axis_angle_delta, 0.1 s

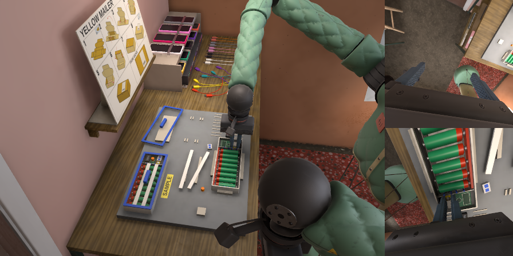R 633 -41 45, 0 1 -100, 99 -13 0, 11. L 629 536 326, 0 0 -100, 0 -100 0, 110. Camera 741 786 865, 4 -74 -67, -100 -4 -2

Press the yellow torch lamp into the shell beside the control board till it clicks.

right position: -0.1 -0.1 -1.5; rotation: -0.29 0.95 0.12 0.4; gripper: 0.8
left position: 0.1 0.0 0.0; rotation: -0.48 0.88 -0.04 0.1
